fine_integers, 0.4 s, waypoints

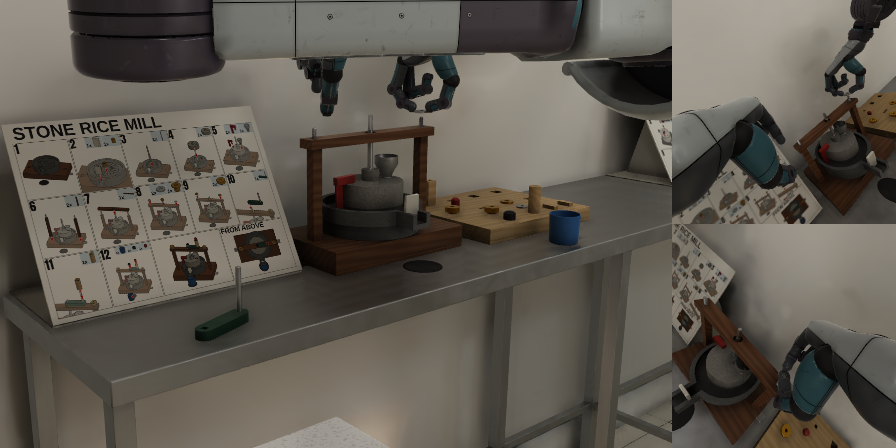R 743 -128 242, -2 10 -99, 92 39 2, 7, tips 24 37 133, 27 74 136, 9 55 82. L 632 188 305, 34 -24 -91, -84 35 -41, 26, tips 22 -26 153, 22 -91 155, 9 -54 93. Base. Camera -373 957 419, 76 -60 -25, -62 -78 0
74274,-12754,24192,-16874,-25567,-1106,667,2396,3732,13327,2715,7390,13580,905,5489,8165,63184,18786,30454,-15929,24485,-6001,2637,2155,-2576,15298,2181,-9069,15469,891,-5437,9276,0,0,0

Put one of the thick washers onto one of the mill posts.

74173,-12852,23885,-16992,-25744,-869,0,2510,4117,13188,2768,7037,13426,903,5490,8155,63171,18795,30403,-15934,24491,-5997,2611,2143,-2603,15294,2175,-9036,15466,889,-5445,9295,-9,-11,2
